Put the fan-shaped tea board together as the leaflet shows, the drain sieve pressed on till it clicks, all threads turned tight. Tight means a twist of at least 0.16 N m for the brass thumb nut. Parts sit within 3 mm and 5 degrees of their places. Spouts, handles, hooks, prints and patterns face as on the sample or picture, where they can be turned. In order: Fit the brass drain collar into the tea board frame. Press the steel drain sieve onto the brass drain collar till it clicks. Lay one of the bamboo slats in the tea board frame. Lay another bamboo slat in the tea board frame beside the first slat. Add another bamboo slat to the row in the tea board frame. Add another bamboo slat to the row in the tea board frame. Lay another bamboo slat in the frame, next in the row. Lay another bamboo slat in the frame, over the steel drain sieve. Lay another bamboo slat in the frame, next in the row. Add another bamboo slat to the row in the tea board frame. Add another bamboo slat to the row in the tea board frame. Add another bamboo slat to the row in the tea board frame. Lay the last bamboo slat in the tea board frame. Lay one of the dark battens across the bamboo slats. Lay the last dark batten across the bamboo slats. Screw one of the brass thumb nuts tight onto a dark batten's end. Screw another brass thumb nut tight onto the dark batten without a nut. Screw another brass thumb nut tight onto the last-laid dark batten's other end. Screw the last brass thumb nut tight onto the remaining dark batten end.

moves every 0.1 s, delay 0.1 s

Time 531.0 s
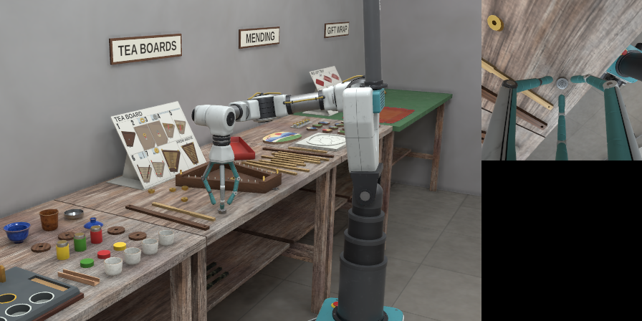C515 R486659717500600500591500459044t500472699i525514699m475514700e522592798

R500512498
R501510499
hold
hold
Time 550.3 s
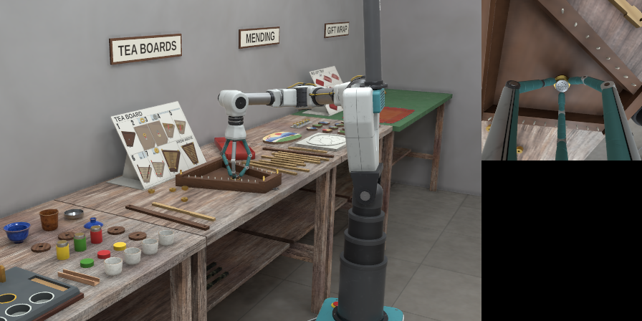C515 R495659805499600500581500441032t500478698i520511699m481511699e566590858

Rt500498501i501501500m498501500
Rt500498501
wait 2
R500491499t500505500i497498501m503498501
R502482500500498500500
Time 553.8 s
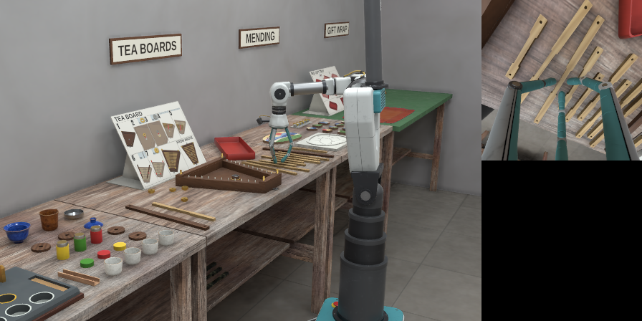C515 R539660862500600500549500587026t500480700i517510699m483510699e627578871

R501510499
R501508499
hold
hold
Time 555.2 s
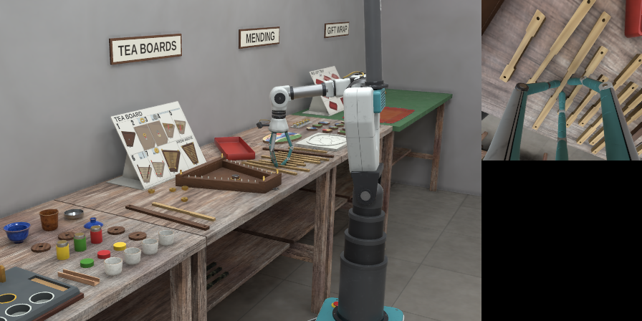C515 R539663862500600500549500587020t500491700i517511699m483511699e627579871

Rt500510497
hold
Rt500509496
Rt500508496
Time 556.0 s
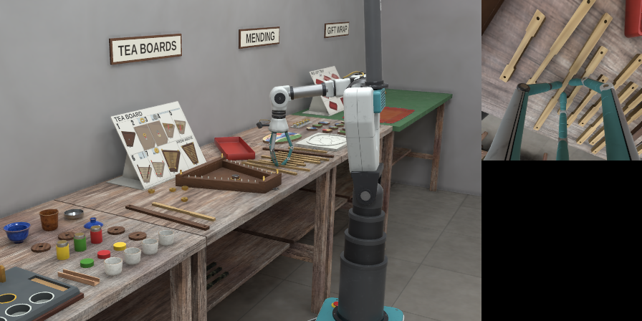C515 R539663862500600500549500587020t500495699i517514700m483514700e627579871

R500467499500499500500
R498460497500496500500
R491460492500490500500
R482466487500483500500e481497503
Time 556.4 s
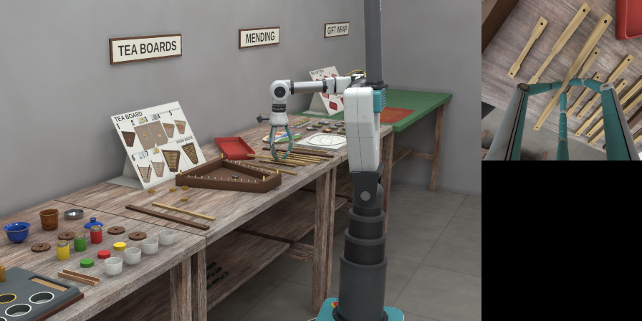C515 R539653862499600500547500588020t500495699i517514700m483514700e627577871

R473476483500478499500
R467483480500477499500
R465489478500476500500
R465493477500476500500
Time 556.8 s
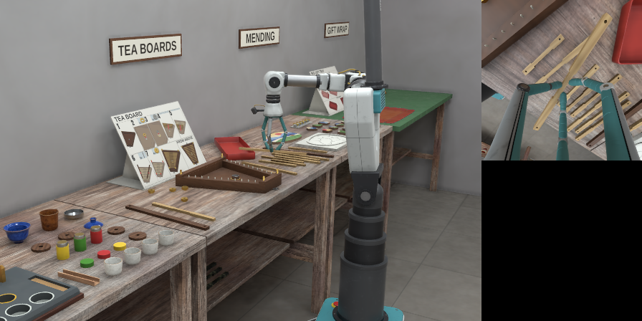C515 R531646858500600500527500596020t500495699i517514700m483514700e619577872

R464495477500476500500
R464497477500476500500
R463498477500476501500
R464498477501476501500
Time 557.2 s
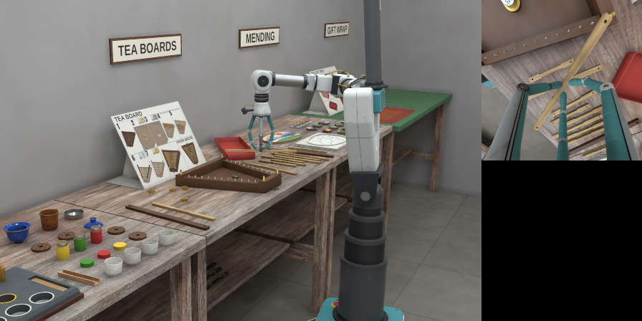C515 R519644850501600500500500600020t500495699i517514700m483514700e605579872

R464498478501476501500
R464499477500476501500
R464499477500476500500
R464499477500476500500
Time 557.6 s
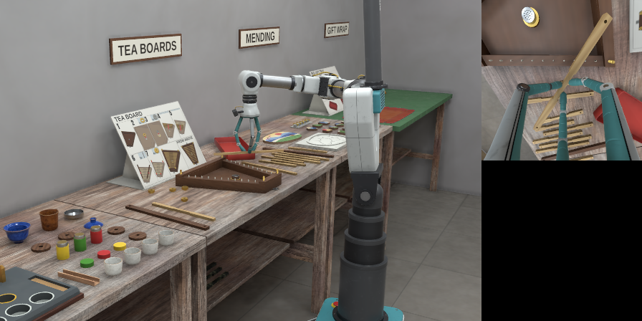C515 R507644843500600500472500596020t500495699i517514700m483514700e591580869

R464498477501476501500
R464498478500477501500
R464498478500477501500
R464499478500476500500
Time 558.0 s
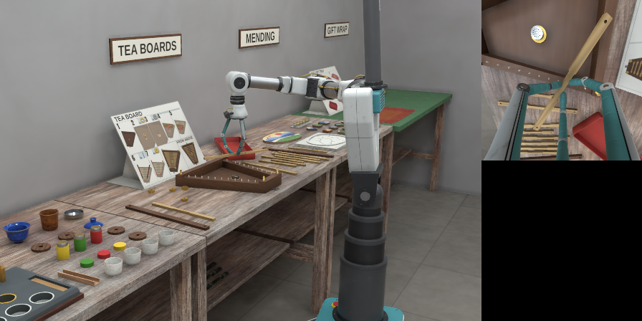C515 R495644835500600500446500584020t500495699i517514700m483514700e578581865

R464500477501476500500
R464500477501476501500
R464500477500476501500
R464502478500477501500
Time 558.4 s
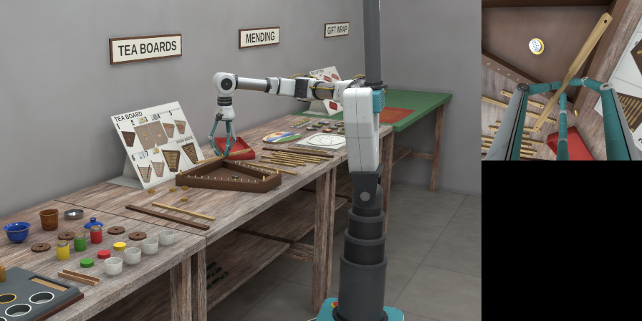C515 R482645828500600500425500566020t500495699i517514700m483514700e565581859

R467506479500484501500
R471510481
R481512487
R491512493
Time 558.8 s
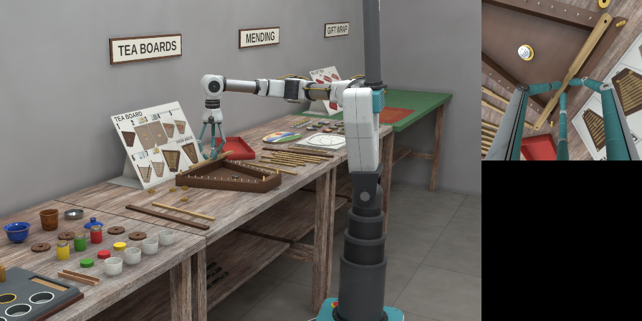C515 R471647821500600500413500550020t500495699i517514700m483514700e555582851

R498508498
R500504499
R501500499500500500500
hold
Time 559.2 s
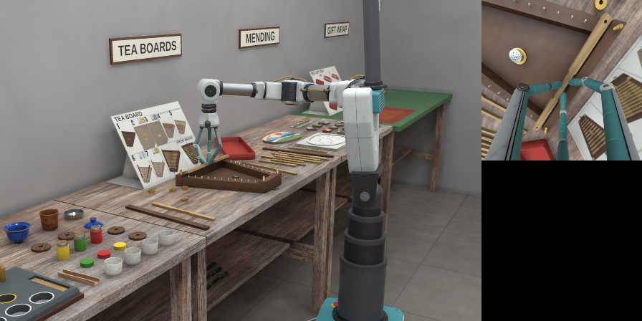C515 R468650820499600500413500549020t500495699i517514700m483514700e553583850

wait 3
R501500498
R502501498
hold
R501501499
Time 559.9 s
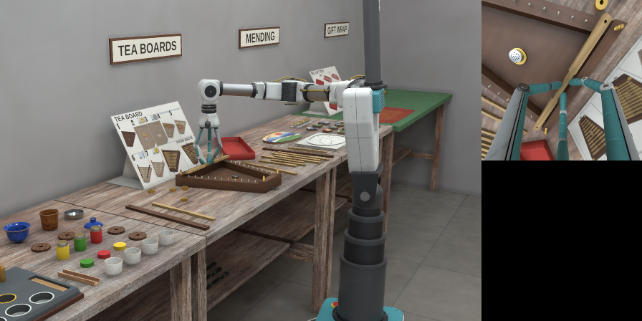C515 R469651819500600500413500549020t500495699i517514700m483514700e553584850

R501502499
R501505499
R501506498
R501506498
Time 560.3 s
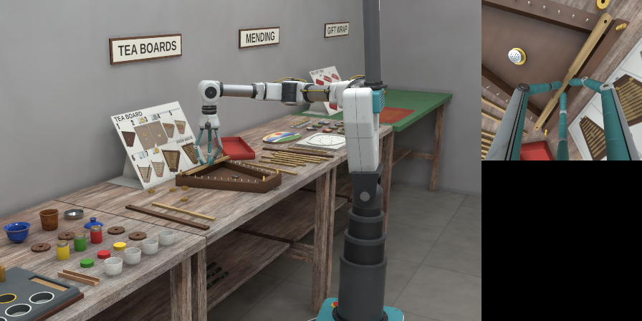C515 R469652819500600500413500549020t500495699i517514700m483514700e553584850

R500504499
R500503499
hold
hold
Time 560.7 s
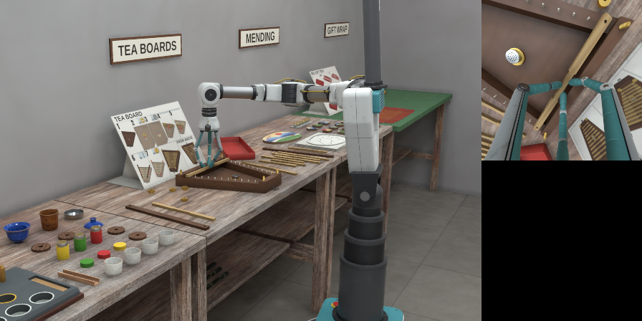C515 R468654819500600500413500549020t500495699i517514700m483514700e553585849

hold
Rt500499501i500498500m500498500
R500499499t500501500i500500501m500500501
Rt500500499i501501500m499501500
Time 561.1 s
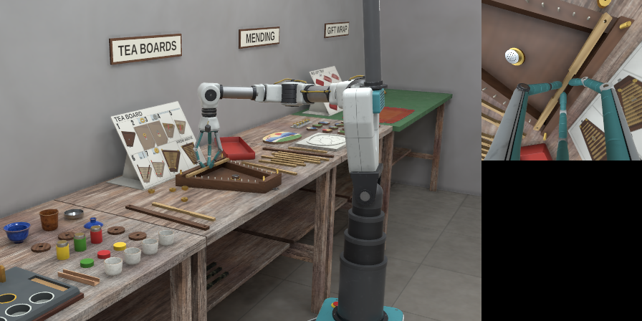C515 R468654819500600500413500549020t500494699i517514700m483514700e553585849

Rt500500499i502501500m498501500
Rt500498500i503502500m497502500
Rt500498500i504502500m496502500
Rt500497500i505503500m495503500
